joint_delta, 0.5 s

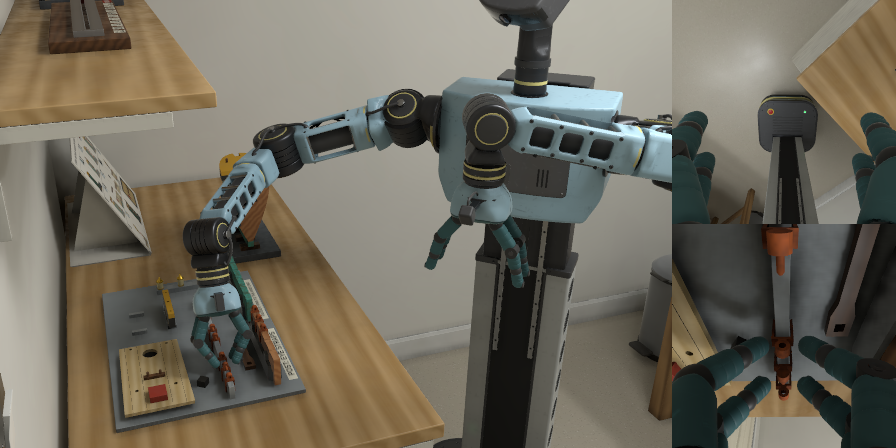R joints 47 69 -59 81 -89 61 50, 527 -409 52, 26 25 -93, -70 71 0, 21, tips 18 -19 131, 19 19 131, -19 19 131, -19 -19 131. L joints 104 18 -84 83 -78 101 -23, 473 28 311, 0 0 -100, 0 -100 0, 112, tips 19 66 131, 19 -66 131, -19 -66 131, -19 66 131. Torso joints 760. Base. Camera 1444 268 822, -82 -40 -41, -44 90 -1

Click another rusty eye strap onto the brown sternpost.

R500500500500500500500486t500508500i500496500m500493500r500508500 B500500500
